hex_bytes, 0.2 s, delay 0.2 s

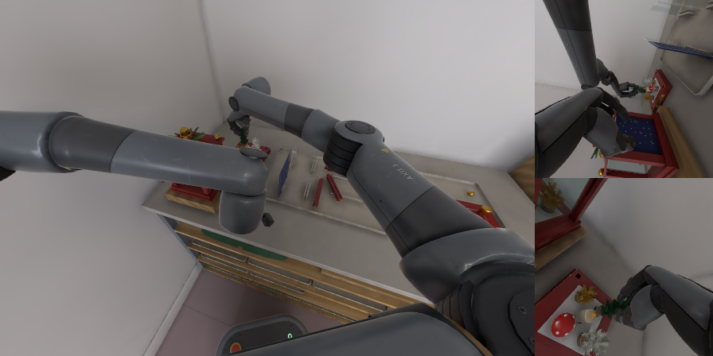R -104 410 654, 16 96 24, -90 4 43, 13, tips 17 32 124, 25 62 125, 6 60 124, -13 42 58. L -114 353 353, -59 66 46, -29 35 -89, 17, tips 17 -23 124, 25 -69 125, 6 -44 75, -13 -40 67. Base. Camera 516, 0 72 69, 100 0 0

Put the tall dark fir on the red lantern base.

8117FB81D800800800FFE800800800800800800800800800800800800800800800800800800D3B800800800800800800800800800800800800800800800
